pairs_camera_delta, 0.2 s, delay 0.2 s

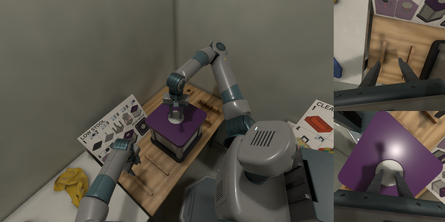R 53 28 925, 5 62 78, -98 -10 14, 40. L -171 314 880, 5 62 78, 34 -75 57, 60. Base. Camera 1018, -5 -62 -79

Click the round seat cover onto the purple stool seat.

R: position x=+1 y=+11 z=+15 rotation rx=-0.3 ry=+0.2 rz=-0.1 grip=+1 | L: position x=-1 y=+0 z=+1 rotation rx=-0.1 ry=+0.0 rz=+0.0 | base forward=+0 left=+0 turn_left=+0.0
